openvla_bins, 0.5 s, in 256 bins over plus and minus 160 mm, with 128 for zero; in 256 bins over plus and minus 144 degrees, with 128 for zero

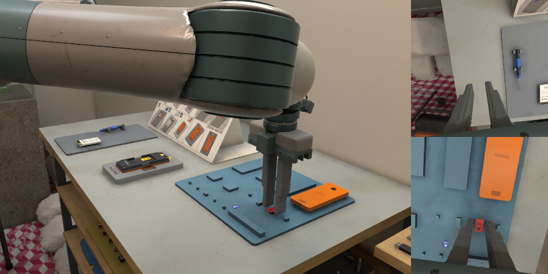R 142 138 746, 0 94 33, 55 28 -79, 24. L -399 -192 1291, 0 95 32, 58 26 -77, 23. Base. Camera 402, 0 -94 -33

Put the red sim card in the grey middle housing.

128 131 128 128 128 128 41 128 128 128 128 128 128 45 128 128 128
